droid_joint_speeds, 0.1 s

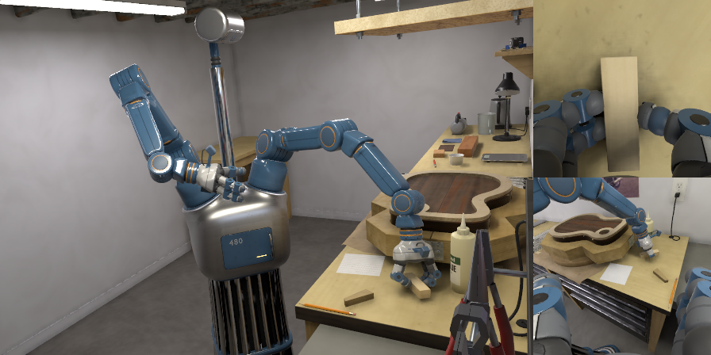R joints 9 17 -1 128 72 58 -43, 410 -48 327, 22 93 -29, 94 -28 -19, 115, tips 0 -72 116, 15 70 117, -15 70 117. L joints 15 67 -17 57 16 37 50, 644 360 26, 30 -11 -95, -13 -99 7, 25, tips 0 24 107, 15 -24 109, -15 -24 109. Torso joints 398. Camera 1591 -262 634, -94 24 -25, 27 96 -10

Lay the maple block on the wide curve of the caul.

[0.00, 0.00, 0.00, 0.00, 0.00, 0.00, 0.00, 0.00, 0.000, 0.000, 0.000, 0.000, 0.000, 0.000, 0.000, 0.000, 0.000, -0.08, -0.20, -0.04, 0.13, -0.02, 0.08, 0.04, 0.91, 0.000, 0.000, 0.000, 0.000, 0.000, 0.000, 0.000, 0.000, 0.000, 0.000]
